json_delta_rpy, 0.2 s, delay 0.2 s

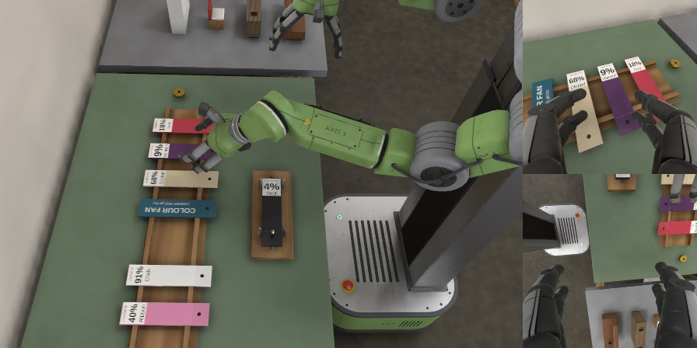R 344 -168 212, 10 9 -99, 99 -5 9, 126, tips 18 -74 147, 18 74 147, -18 74 147, -18 -74 147. L 587 22 80, 64 -25 -72, -36 -93 1, 68, tips 18 42 146, 18 -42 146, -18 -42 147, -18 42 147. Base. Camera 476 651 931, -3 -55 -84, -100 2 3

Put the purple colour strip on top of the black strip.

{"right": {"position": {"x": 0.3, "y": -0.3, "z": -0.2}}, "left": {"position": {"x": 14.3, "y": -10.9, "z": -3.2}, "rotation": {"roll": -0.2, "pitch": -0.2, "yaw": 6.0}}}
